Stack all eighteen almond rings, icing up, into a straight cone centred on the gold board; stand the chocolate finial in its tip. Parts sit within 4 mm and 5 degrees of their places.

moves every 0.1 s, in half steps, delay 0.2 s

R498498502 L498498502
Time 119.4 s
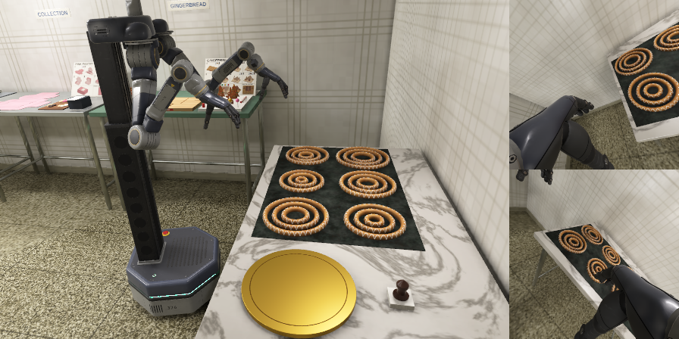C525 R463599558500600500600500506096t515488623i521606624m504606625r487607622l472604602e388607557 L517597648500600500400500494096t515512623i521394624m504394625r487393622l472396602e436592678

hold
L499494506500504500500
L501490512500510498500
L504484518501514496500e510496524
L506478525503520495500e515492538
L506472534503526495500e516490544
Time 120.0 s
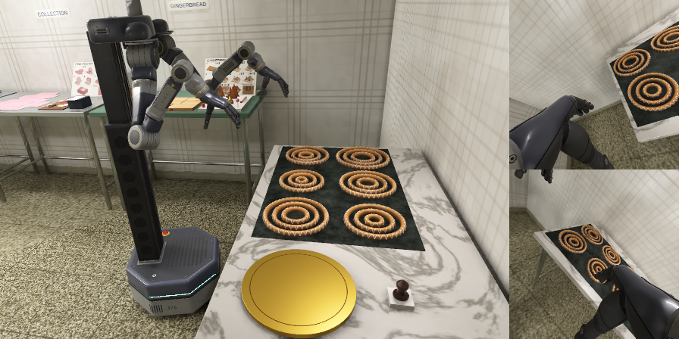C525 R463599558500600500600500506096t515488623i521606624m504606625r487607622l472604602e389607557 L517596650501600500400501499096t515512623i521394624m504394625r487393622l472396602e436592679

L505470538505532495500e516490552
L502470545508536492500e514490560
L499468549510540490500e509488568
R496498501 L494466553512546489500e507486574
L486468556514548489500e500484582
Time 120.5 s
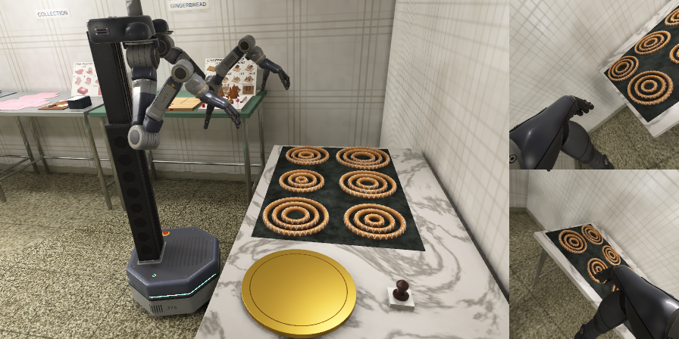C525 R463599558500600500600500506096t515488623i521606624m504606625r487607622l472604602e389607557 L519588660508600506404506528096t515512623i521394624m504394625r487393622l472396602e440590692

L478474558516548488500e493484586
L472480558518550488500e485484588
L466486557518552488500e477484587
L461488554516550488500e470482585
L456494551514548491500e463482580
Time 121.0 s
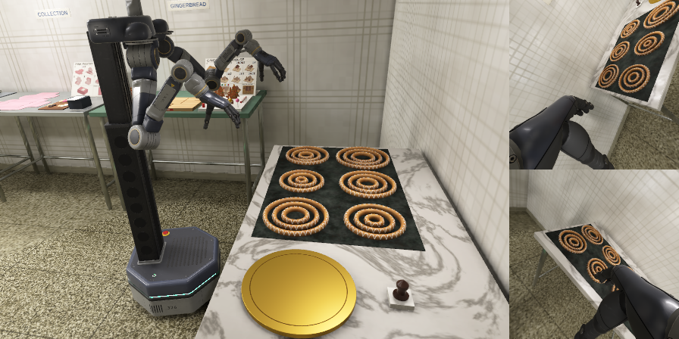C525 R463599558500600500600500506096t515488623i521606624m504606625r487607622l472604602e388607557 L515581675524596514428508569096t515512623i521394624m504394625r487393622l472396602e439586715

L451500546514548491500e458482575
L448502541512544491500e454482568
L449504536509540494500e454484560
R498500500 L449506530505536497500e456484551
L454508525503530497500e458486542
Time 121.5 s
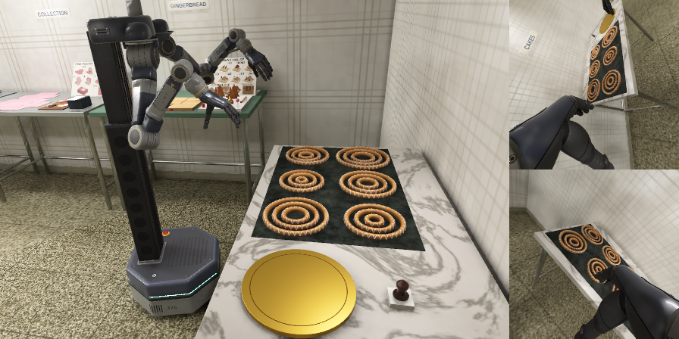C525 R463599558500600500600500506096t515488623i521606624m504606625r487607622l472604602e389607557 L503580688540591512466502594096t515512623i521394624m504394625r487393622l472396602e428581736

L459506520503526497500e462488533
L466504514502520498500e469490526
L473502508500514498500e476492520
L481502506500510500500e485494514
hold
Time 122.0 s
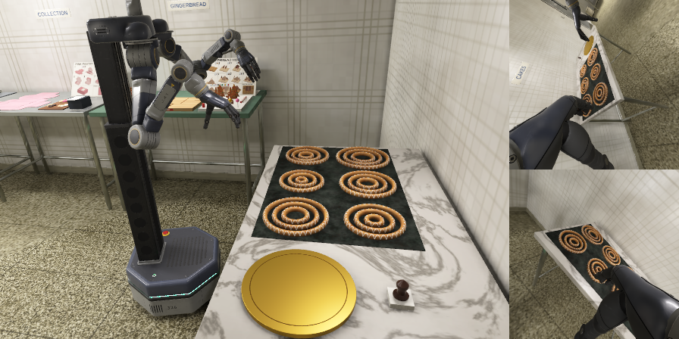C525 R463599558500600500600500506096t515488623i521606624m504606625r487607622l472604602e388607557 L493582693545589504490500600096t515512623i521394624m504394625r487393622l472396602e416578747

hold
hold
hold
L496498499
hold
L496498499
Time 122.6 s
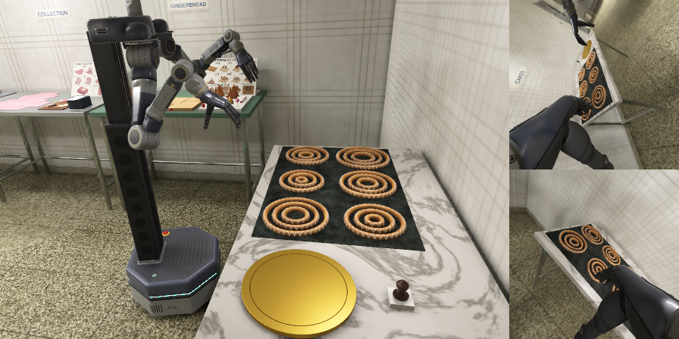C525 R463599558500600500600500506096t515488623i521606624m504606625r487607622l472604602e389607557 L491582694545589503493500600096t515512623i521394624m504394625r487393622l472396602e414577749

hold
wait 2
Li499500500m500507500r500502500
Li497500500m500533494r500520501l501508504
Li495500500m501555473r501551487l503537506
Lm502549457r502561457l507561486
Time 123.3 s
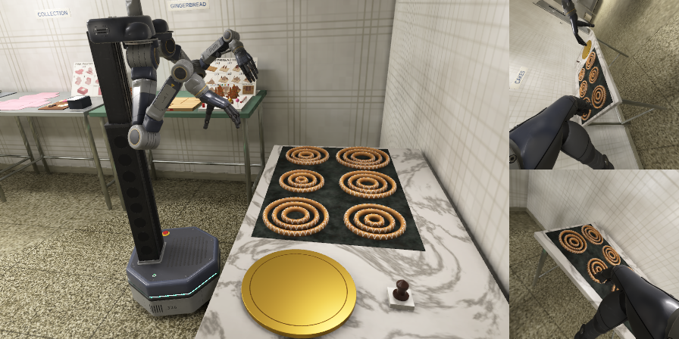C525 R463599558500600500600500506096t515488623i521606624m504606625r487607622l472604602e389607557 L491582693545589503493500600096t515512623i520394624m504399625r487395622l472396602e414577749

Li497500500m502526462r502540448l506552460
Ll504524456
Lm500502493r501501488l500503472
Lm500500495r500500498l500500492
Lm500500496r500500498l501500498
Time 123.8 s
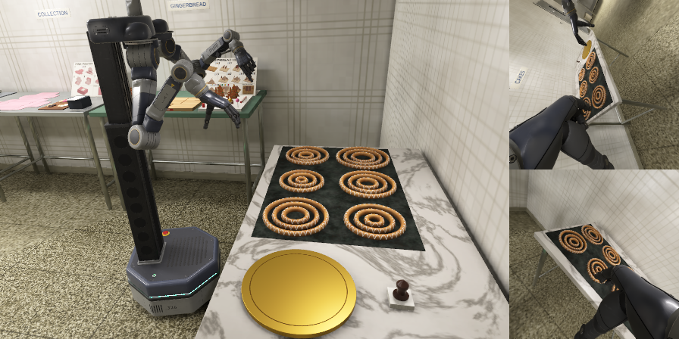C525 R463599558500600500600500506096t515488623i521606624m504606625r487607622l472604602e389607557 L491582693545589503493500600071t515512623i515395624m506456579r490460570l479462566e414577749

Ri499500500m500493500r500499500 Ll501500498
Ri497500500m500467494r500480501l501492504 Lr500500498l500500498
Ri495500500m501445473r501448487l503463506 Lr500500498l500500499
Rm502451457r502438457l507439486
Ri497500500m502474462r502461448l506448460
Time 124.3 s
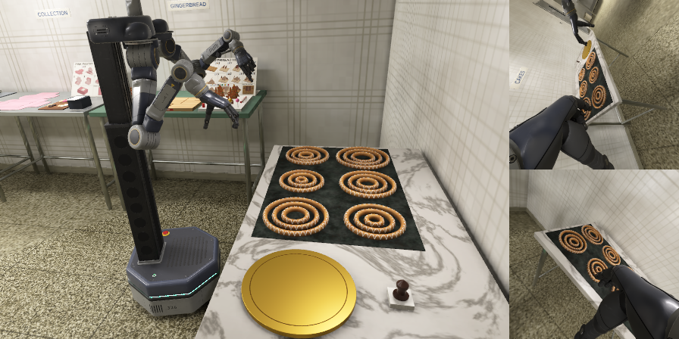C525 R463599558500600500600500506091t515488623i519606624m504582622r487592623l472598605e389607557 L491582693545589503493500600072t515512623i515395624m506457575r490460567l479462560e414577749

Rm501493480r502488463l504476456
Rm500498493r501499488l500497472
Rm500500495r500500498l500500492
Rm500500496r500500498l501500498
R498506500r500501497l500500498e500508500 L498506500e500508500
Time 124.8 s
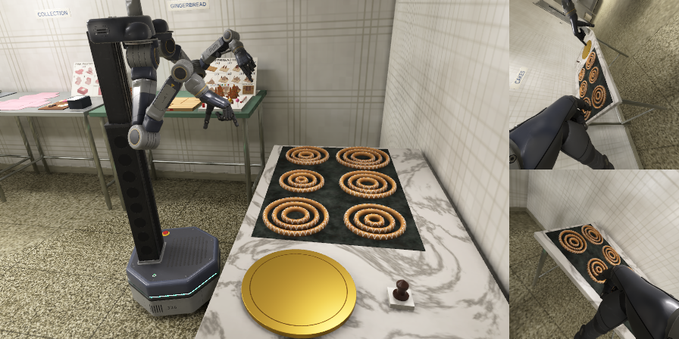C525 R463599558500600500600500506071t515488623i515605624m506543578r490540569l479539562e389607557 L491582693545589503493500600072t515512623i515395624m506457575r490460566l479462560e414577749

R498520500r500500498l500500498e500520500 L498518500e500520500
R498532500r500500499l500500499e500534498 L498532500e500534500
R498542498r500500499e499542504 L498542500e498544498
R498550498e497546515 L498550500e495548497
R498546500e498544509 L498544498e496544499
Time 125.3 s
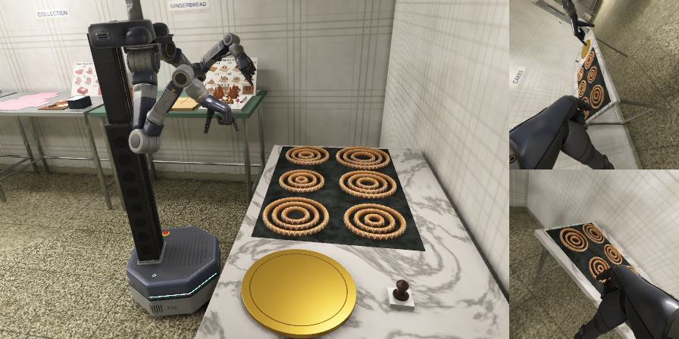C525 R463604558500600500600500506072t515488623i515605624m506544575r490540567l479538560e388611557 L491588693545589503493500600072t515512623i515395624m506457575r490460566l479462560e414582749

R496542501e499542504 L496542499e498542500
R496540499e500540500 L498540500e500542500
R498540498e502540498 L498538500e500540500
R498538500e501540496 L498536500e500540500
R498536500e501538496 L498536498e500540500
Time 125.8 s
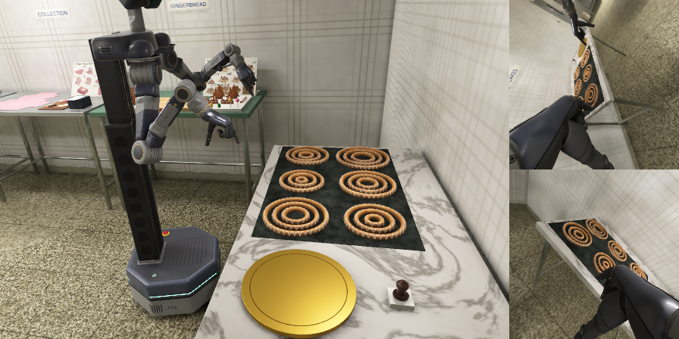C525 R462617558500600500600500506072t515488623i515605624m506544575r490540566l479538560e388623560 L491601694545589503493500600072t515512623i515395624m506457575r490460566l479462560e413594748

R498538500e502538498 L498538498e500540500
R498538500e502540498 L498538500e500538500
R498538500e502540498 L498538500e500540500
R498536498e503538493 L498534500e500538502
R498528498e506534480 L498526498e505532503
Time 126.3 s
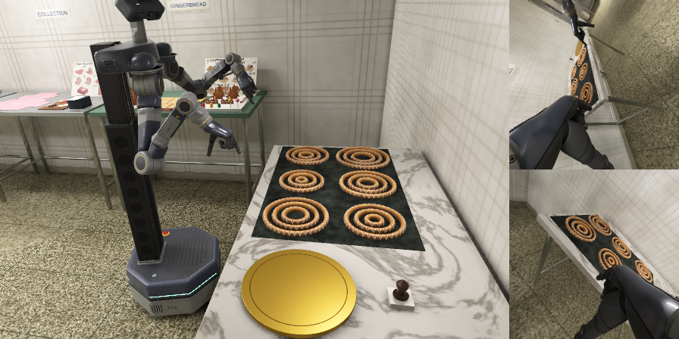C525 R463628558500600500600500506072t515488623i515605624m506544575r490540566l479538560e388634559 L491611693545589503493500600072t515512623i515395624m506457575r490460566l479462560e413605748

R498514500e504520483 L498514498e505518503
hold
hold
hold
hold
